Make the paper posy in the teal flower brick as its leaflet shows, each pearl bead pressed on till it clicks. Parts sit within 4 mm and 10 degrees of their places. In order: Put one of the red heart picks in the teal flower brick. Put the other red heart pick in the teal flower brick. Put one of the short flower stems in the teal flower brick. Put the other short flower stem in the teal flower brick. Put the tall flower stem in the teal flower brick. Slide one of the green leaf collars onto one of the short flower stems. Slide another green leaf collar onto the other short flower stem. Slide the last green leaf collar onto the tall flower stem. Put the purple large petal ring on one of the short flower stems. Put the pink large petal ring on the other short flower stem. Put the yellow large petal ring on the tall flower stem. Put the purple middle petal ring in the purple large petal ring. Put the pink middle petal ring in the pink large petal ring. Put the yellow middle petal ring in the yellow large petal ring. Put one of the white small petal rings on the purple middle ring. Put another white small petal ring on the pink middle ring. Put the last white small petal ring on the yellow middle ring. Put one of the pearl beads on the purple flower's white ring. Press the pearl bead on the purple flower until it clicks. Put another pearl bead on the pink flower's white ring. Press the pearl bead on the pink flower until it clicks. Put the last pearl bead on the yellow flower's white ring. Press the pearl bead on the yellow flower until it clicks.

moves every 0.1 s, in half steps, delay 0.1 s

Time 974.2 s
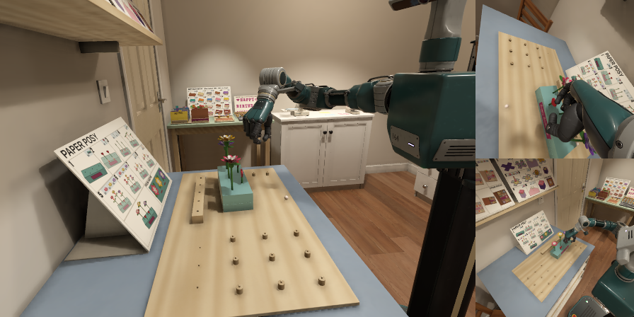C519 R519558445499600501446500416010t517529606i518565608m506543574r490540566l479539559e579531529

R554584458498482499500e512526503
R545588464499482502500
R539590470500484500500
R530582478500484500500
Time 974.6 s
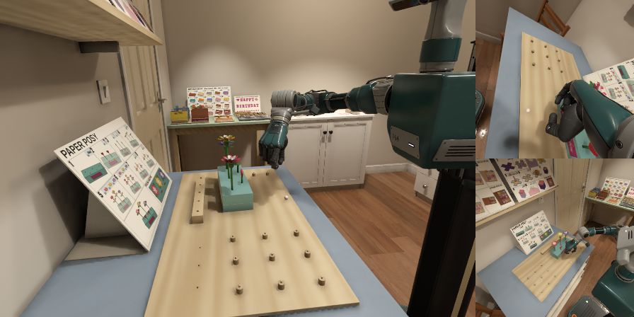C519 R530576437500600500457500410010t517529606i518565608m506543574r490540566l479539559e580538529

R519570484500484500500
R512554491500488500500
R509538493500492500500
R505518496
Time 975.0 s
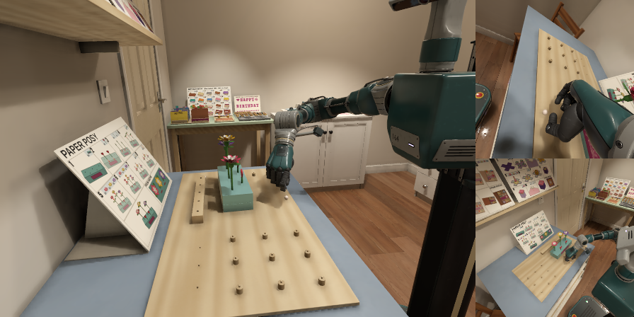C519 R533589434500600500466500406010t517529606i518565608m506543574r490540566l479539559e581542528

hold
hold
R502510497
R504520498
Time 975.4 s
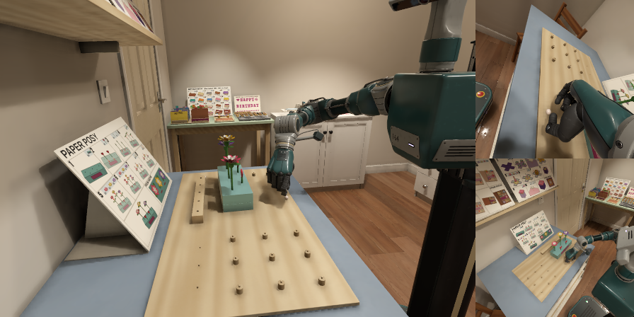C519 R533592434500600500467500406010t517529606i518565608m506543574r490540566l479539559e581543527

R504522498
R501516498
R501512498
R501508498
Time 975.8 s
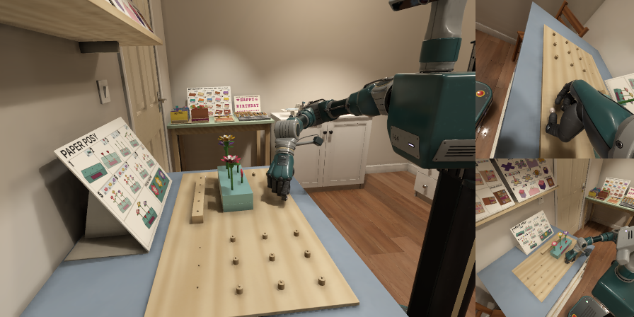C519 R534596434500600500467500406010t517529606i518565608m506543574r490540566l479539559e581545527

hold
R504502498
Rt500502500i500497500
Rt500505500i500495500
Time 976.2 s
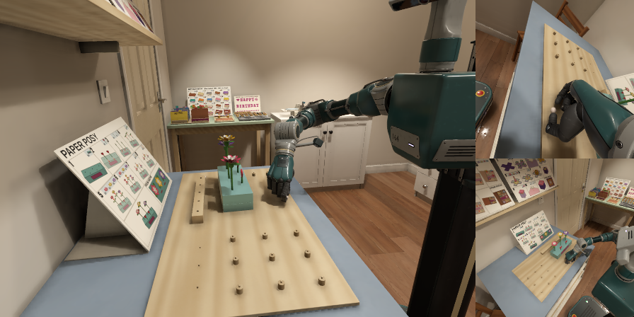C519 R534597434500600500467500406010t517529606i518565608m506543574r490540566l479539559e581546527

R501498498
Ri501495500
Ri501495500
Rt500501500i501495500
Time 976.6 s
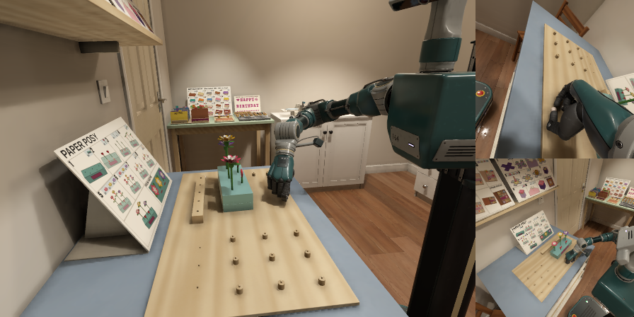C519 R534597434500600500467500406002t517534606i519559608m506543574r490540566l479539559e581546527

Rt500502500i500495500
Rt500499500i500499500
Rt500501498i500498498m500500499r500500499l500500499
Rm500500497r500500497l500501498
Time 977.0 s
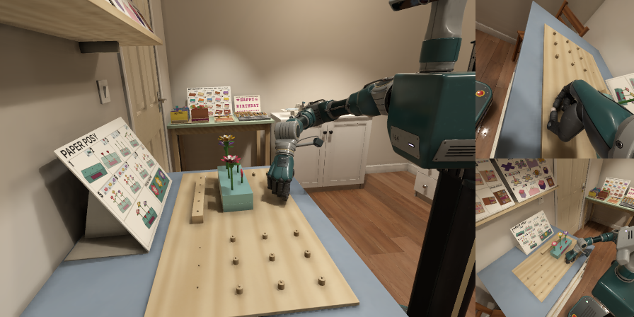C519 R534597434500600500467500406001t517533607i519556608m506543574r490540566l479539559e581546527

Rt500503499i500497499l501500497
Rm500500497r500500497l501500498
Rm500500497l500500498
Rr500501498l500501499
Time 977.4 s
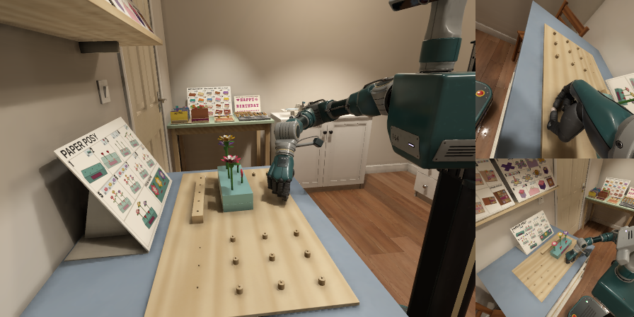C519 R534597434500600500467500406001t517534607i518556608m506543570r490540562l479539556e581546527

hold
R501498498
R501490498
R501480498
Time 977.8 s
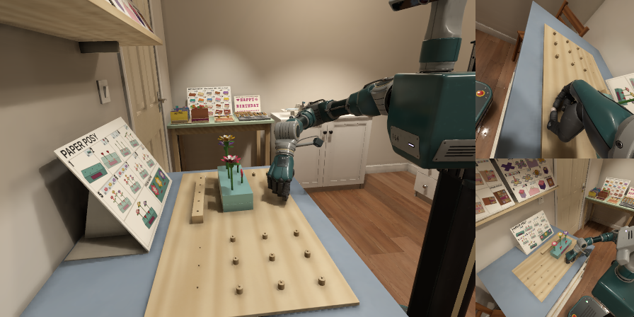C519 R534597434500600500467500406001t517534607i518556609m506543569r490541561l479540555e581546527

R501470498
R498460496
R489446496
R481432493500498500500e480472498
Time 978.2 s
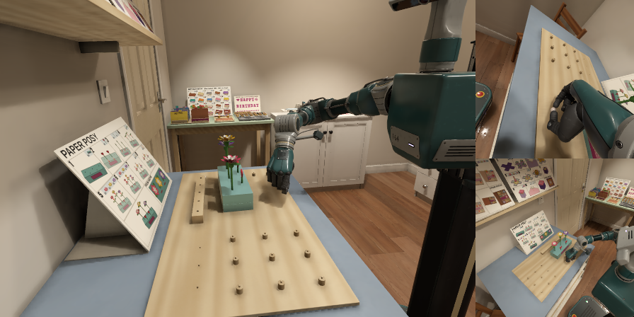C519 R533588433500600500467500406001t517534607i518556609m506543569r490541561l479540555e580543527

R466418491e468466490
R453410488
R443412487500500500500
R436416487
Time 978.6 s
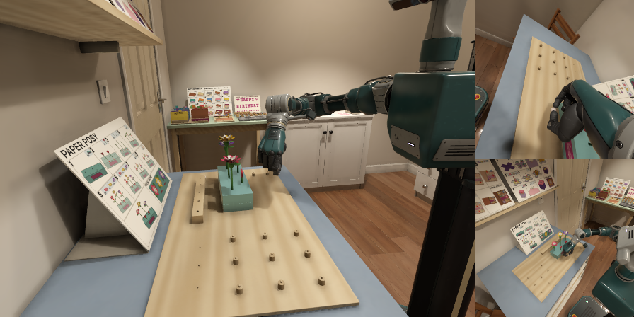C519 R523570432500600500468500405001t517534607i518556609m506543569r490541561l479540555e571536523

R429420485
R425426485
R420434482
R420446482
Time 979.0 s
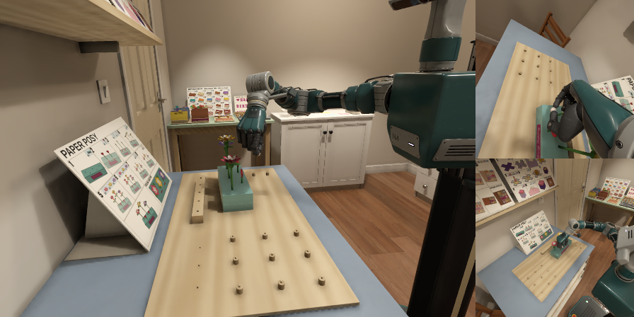C519 R509556429500600500468500405001t517534607i518556609m506543569r490541561l479540555e562532517

R423464484e459478456
R434482486e465482460
R452504490
R472518492
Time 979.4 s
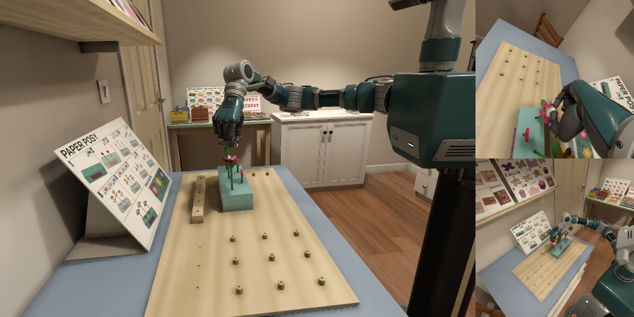C519 R494550426501600500468500405001t517534607i518556609m506543569r490541561l479540555e553527507

R489514496
hold
hold
R502510497
